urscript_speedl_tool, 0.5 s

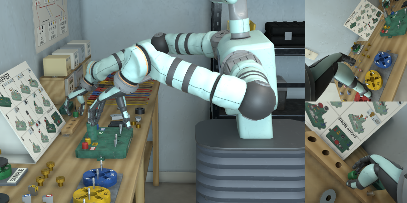R -327 579 2015, 0 100 0, -100 0 6, 34, tips 12 16 105, 20 62 105, 5 63 105. L -113 392 1262, 0 100 0, 91 0 -41, 81, tips 13 10 103, 18 -89 104, 3 -90 105. Base. Camera 617, 0 26 97, 100 1 0

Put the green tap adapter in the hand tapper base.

speedl(in_tool([0.000, 0.000, 0.000, 0.00, 0.00, 0.00]), a=5) # right
rq_move(209) # right
set_thumb([0.000, 0.021, 0.000]) # right
set_index([-0.001, -0.017, 0.001]) # right
set_middle([0.000, -0.020, 0.000]) # right
speedl(in_tool([0.000, 0.000, 0.000, 0.00, 0.00, 0.00]), a=5) # left
rq_move(0) # left
set_thumb([0.000, 0.000, 0.000]) # left
set_index([0.000, 0.000, 0.000]) # left
set_middle([0.000, 0.000, 0.000]) # left
set_base([0.000, 0.000, 0.000])
